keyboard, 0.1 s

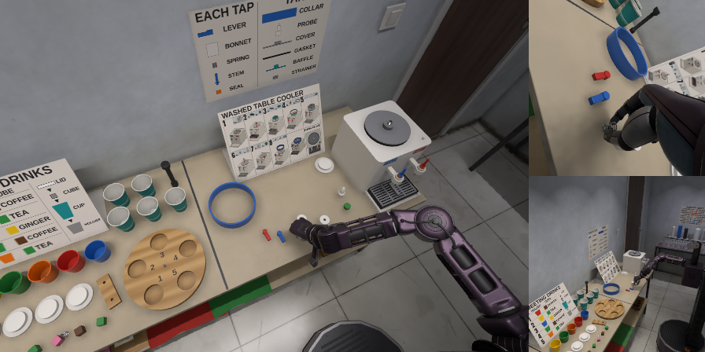R 142 940 343, 12 98 17, -81 0 58, 3, tips 13 28 104, 14 51 106, 6 37 56, -9 35 50, -18 34 45. Base. Camera 988, 2 85 53, 100 -2 0

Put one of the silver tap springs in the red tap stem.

> r26 x3
